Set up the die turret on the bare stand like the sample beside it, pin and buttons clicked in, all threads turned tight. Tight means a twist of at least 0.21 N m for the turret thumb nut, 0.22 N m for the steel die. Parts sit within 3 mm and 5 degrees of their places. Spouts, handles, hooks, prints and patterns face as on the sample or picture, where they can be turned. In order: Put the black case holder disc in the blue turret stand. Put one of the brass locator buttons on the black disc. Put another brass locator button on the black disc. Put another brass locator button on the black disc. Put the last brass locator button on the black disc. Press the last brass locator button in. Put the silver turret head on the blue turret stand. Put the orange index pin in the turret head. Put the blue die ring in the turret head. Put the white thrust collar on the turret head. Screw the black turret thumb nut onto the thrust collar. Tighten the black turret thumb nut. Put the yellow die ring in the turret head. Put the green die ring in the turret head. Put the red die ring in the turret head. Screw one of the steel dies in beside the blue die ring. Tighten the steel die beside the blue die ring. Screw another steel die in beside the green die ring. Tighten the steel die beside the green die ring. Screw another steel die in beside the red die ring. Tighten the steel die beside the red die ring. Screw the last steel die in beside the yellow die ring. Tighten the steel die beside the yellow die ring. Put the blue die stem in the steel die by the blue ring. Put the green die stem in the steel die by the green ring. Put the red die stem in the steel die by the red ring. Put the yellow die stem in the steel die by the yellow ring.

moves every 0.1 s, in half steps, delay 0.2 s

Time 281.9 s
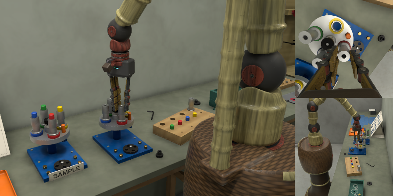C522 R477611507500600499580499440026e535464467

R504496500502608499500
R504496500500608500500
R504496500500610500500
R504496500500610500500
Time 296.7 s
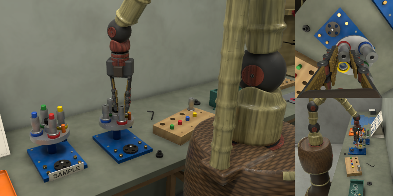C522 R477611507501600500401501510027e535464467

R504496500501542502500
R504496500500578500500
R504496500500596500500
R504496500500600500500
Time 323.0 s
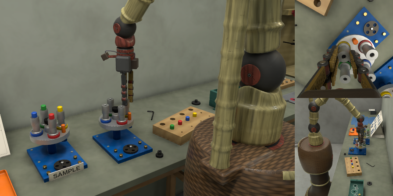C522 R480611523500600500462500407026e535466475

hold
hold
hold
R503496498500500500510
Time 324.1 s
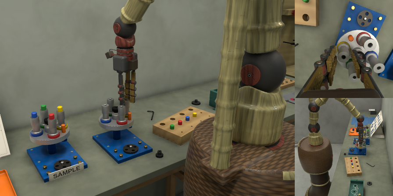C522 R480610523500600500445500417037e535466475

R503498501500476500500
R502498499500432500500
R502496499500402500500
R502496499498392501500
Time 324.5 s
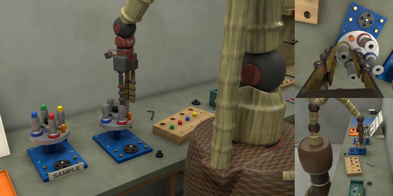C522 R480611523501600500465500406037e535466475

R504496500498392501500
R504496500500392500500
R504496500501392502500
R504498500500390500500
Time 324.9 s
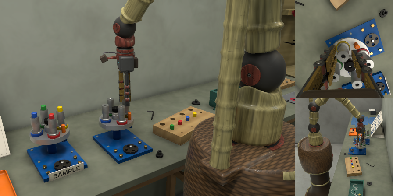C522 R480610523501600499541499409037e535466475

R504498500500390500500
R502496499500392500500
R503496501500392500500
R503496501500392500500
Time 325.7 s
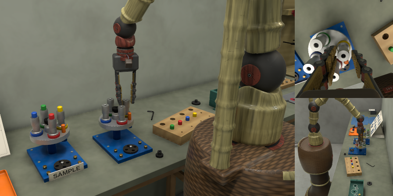C522 R480610523500600500590500544037e535466475

R502496499499392498500
R502496499500392500500
R502498499500390500500
R503498501500390500500
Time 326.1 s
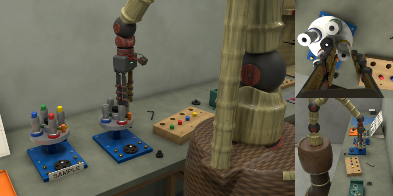C522 R480610523500600500532500595037e535466475

R503496501500392500500
R503496501500392500500
R502496499500392500500
R502496499500392500500
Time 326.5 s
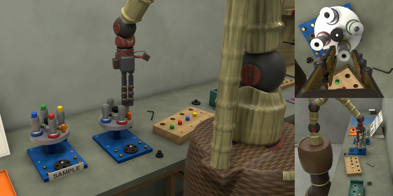C522 R480611523500600500454500589037e535466475

R502498499500390500500
R503498498500390500500
R503496498500392500500
R503496498500392500500
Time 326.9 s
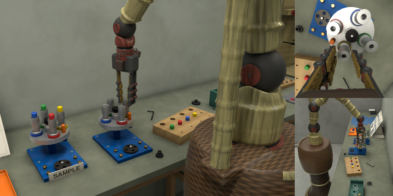C522 R480611523500600500404500529037e535466475

R502496499498392501500
R502498499498390501500
R503496501500414500500
R504496500500458500500
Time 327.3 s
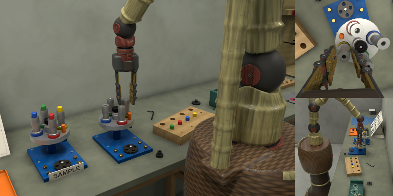C522 R480610523500600499408500461037e535466475

hold
hold
hold
R502498499501500502464
hold
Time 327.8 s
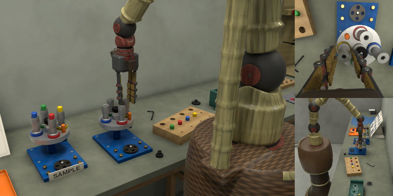C522 R480610523500600499423500436037e535466475

R504496500500500500500
R504496500
hold
hold
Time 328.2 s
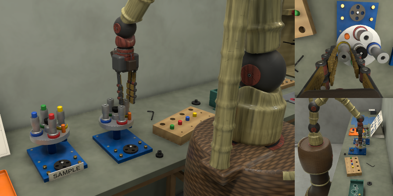C522 R480610523500600500423500436027e535466475

hold
hold
R503498501500524500500
R503498501500566500500
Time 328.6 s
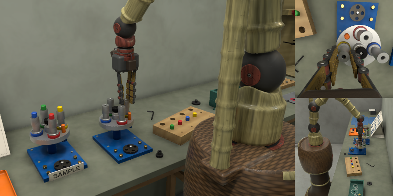C522 R480610523500600500423500436027e535466475

R503498501500596500500
R503498501500606500500
R503498501500608500500
R506498501500610500500
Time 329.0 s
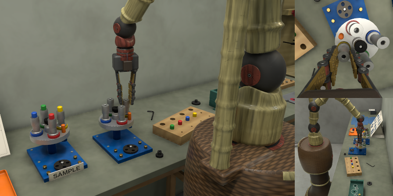C522 R480610523500600500402500482026e535466475

R506498501500610500500
R506498501500610500500
R507498500502608499500
R507498500502608499500
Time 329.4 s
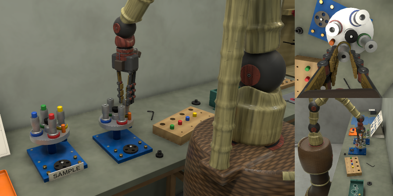C522 R479611523500600500425500566026e535466475

R507498500500608500500
R507498500500610500500
R508498497499610498500
R508498497499608498500
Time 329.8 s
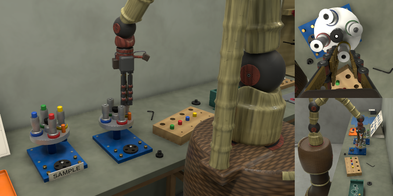C522 R479611523500600500494500600026e535466475

R508498497499608498500
R508498497499610498500
R507498496500610500500
R507498496500608500500
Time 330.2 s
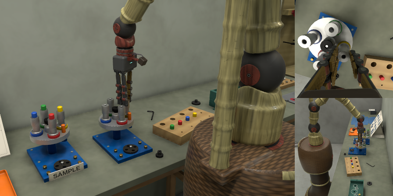C522 R479611523500600500567500574026e535466475

R507498496499608498500
R507498496497608499500
R504498495498608501500
R504498495500610500500
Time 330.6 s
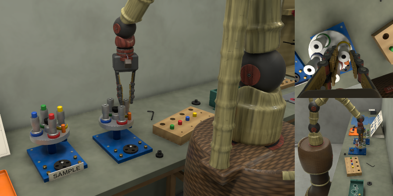C522 R480611523500600500600500504026e535466475

R504498495500610500500
R504498495498608501500
R502498496498608501500
R502498496500610500500
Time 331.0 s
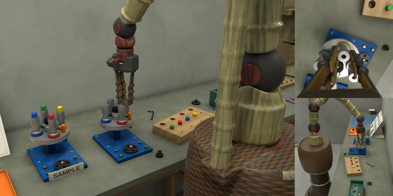C522 R480611523500600500573500431026e535466475

R502498496500610500500
R502498496500608500500
R503498498500608500500
R502498499500608500500
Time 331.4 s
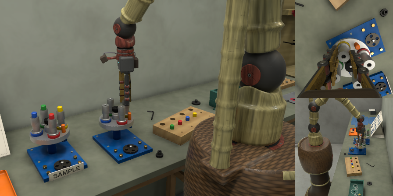C522 R480611523500600500501500400026e535466475

R502498499500586500500
R502498499500544500500
hold
hold
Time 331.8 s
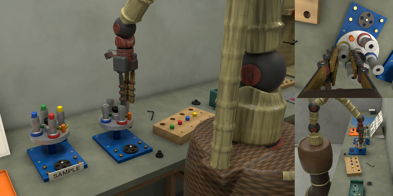C522 R480611523500600499447500415026e535466475

R502498499500500500510
hold
hold
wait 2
R504496500
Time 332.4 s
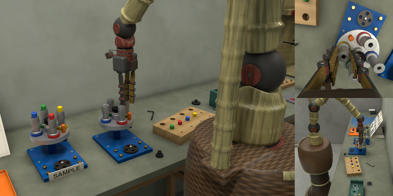C522 R480611523500600499445500416032e534466475

R504496500501492502500
R504496500501456502500
R504496500500416500500
R503496498500396500500
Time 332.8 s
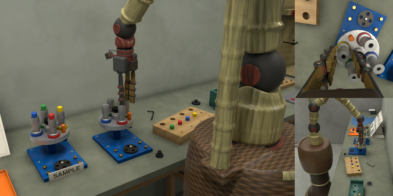C522 R480611523500600500457500410036e535466475

R502496499500394500500
R503496501500394500500
R504498500500392500500
R504498500498392501500
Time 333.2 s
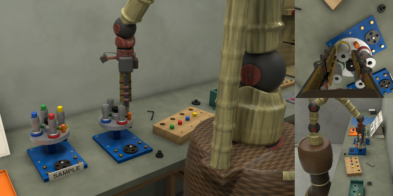C522 R480611523500600500531500405036e535466475

R503496498500394500500
R503496501500394500500
R504496500500392500500
R503498501500392500500
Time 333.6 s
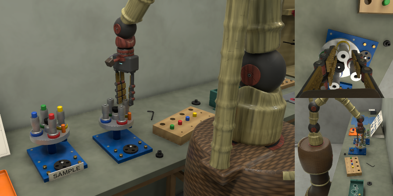C522 R480611523500600500589500455036e535466475

R503496501500394500500
R503498501500394500500
R503496501500392500500
R503496498500392500500
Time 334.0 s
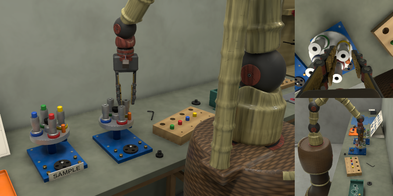C522 R480611523500600500598500522036e535466475

R502496499500392500500
R503498501500394500500
R503498501500394500500
R503496501500392500500
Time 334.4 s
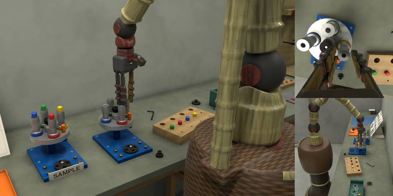C522 R480611523500600500553500585036e535466475

R502496499500392500500
R502496499500394500500
R502498499500394500500
R502498499500392500500
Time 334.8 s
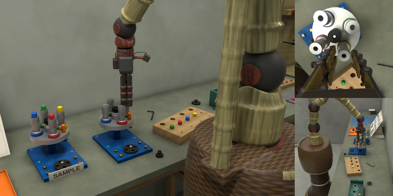C522 R480611523501600500468500595036e535466475

R502496499500400500500
R504496500500436500500
R504496500
hold
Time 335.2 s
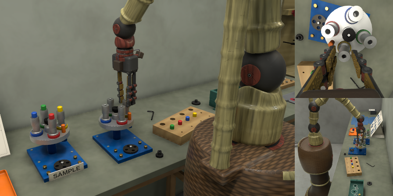C522 R480611523501600500418501558036e535466475

hold
R502496499501500502464
hold
hold
hold
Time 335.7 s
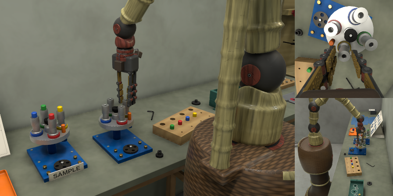C522 R480611523500600500416500554036e535466475

hold
R504498500
hold
hold
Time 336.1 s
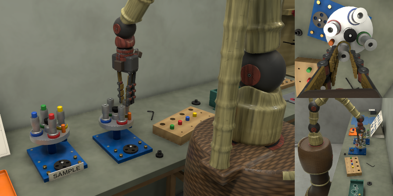C522 R479611523500600501416500554027e535466475

hold
hold
R506498498497522499500
R506498498497562499500
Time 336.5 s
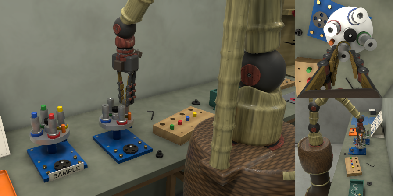C522 R479611523500600501416500554026e535466475

R506498498500592500500
R506498498500600500500
R506498498500602500500
R506498498500604500500
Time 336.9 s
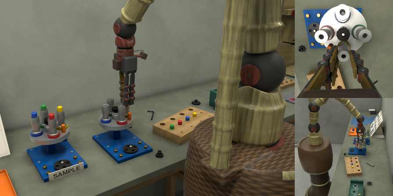C522 R479611523500600500449500586026e535466475

R506498498499604498500
R505498497499602498500
R505498497500602500500
R505498497500602500500
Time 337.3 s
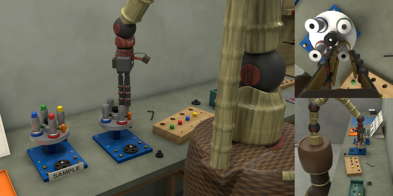C522 R480611523500600500530500595026e535466475

R505498497500602500500
R505498497500602500500
R505498497500604500500
R504498500500604500500
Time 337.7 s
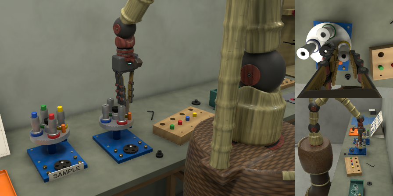C522 R480611523500600500581500559027e535466475

R504498502498582501500
R504498500498542501500
R505498497500514500500
hold
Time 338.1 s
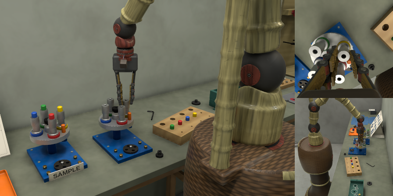C522 R480611523500600499600500500027e535466475

hold
R505498497499522498500
R505498497499540498500
R504498500500532500500
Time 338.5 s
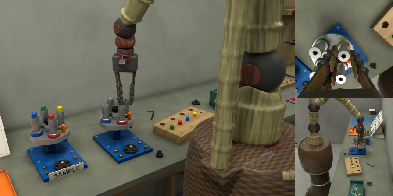C522 R480611523500600500600500493027e535466475

hold
R506498501500506500500
hold
R506498501500502500510
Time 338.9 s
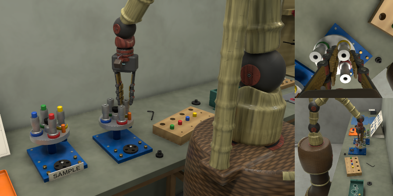C522 R479611523500600500598500479027e535466475

hold
hold
hold
hold
hold
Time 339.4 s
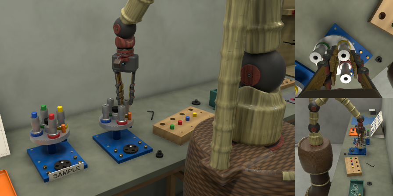C522 R480611523500600499598500478029e535466475

hold
R502486499
R504472500
R510454501500494500500
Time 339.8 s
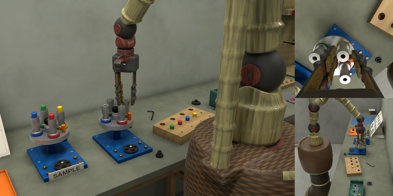C522 R480611523500600499598500478037e535466475

R519448504500488500500
R542456514500484500500
R566472522500482500500
R587494530500482500500
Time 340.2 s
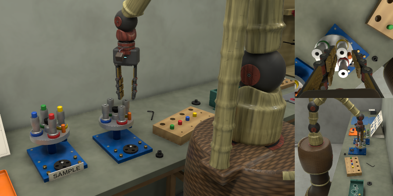C522 R481604523500600500598500483037e539463472

R600510534499484498500
R603522537499484498500
R602528538502486499500
R602534535502486499500
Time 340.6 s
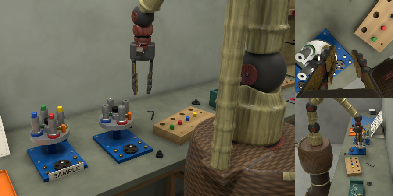C522 R501602530500600499600500497037e549460473

R601536533501486497500
R600540534501486497500
R597546534502486499500
R593552531502484499500
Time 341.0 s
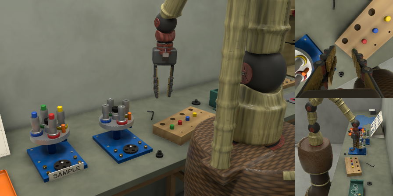C522 R521610538500600499600500507037e555462479

R587558530502484499500
R572564524501482497500
R550564516501482497500
R526552507503488498500
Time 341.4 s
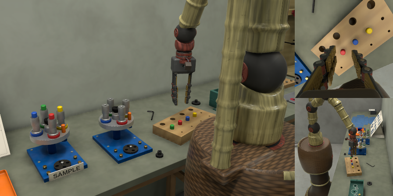C522 R540622545499600499598501518037e560468489

R510534501503492498500
R502514496502496499500
R501504497
hold
